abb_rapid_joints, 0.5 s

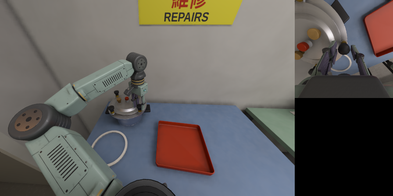R joints -59 103 70 108 71 104 167, 666 22 182, 0 0 -100, -65 -76 0, 41. Torso joints 618. Base. Camera 242 -4 561, 79 -4 -61, -5 -100 0
MoveAbsJ [-59.0,103.2,70.4,108.0,70.9,103.9,167.3], vmax, fine, tool0;
g_MoveTo 40.9;
Set_torso [618.2];
Set_base [0.0,0.0,0.0];

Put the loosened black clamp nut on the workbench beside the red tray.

MoveAbsJ [-59.0,103.2,70.5,108.0,70.8,103.9,167.1], vmax, fine, tool0;
g_MoveTo 23.6;
Set_base [-0.1,0.0,0.0];
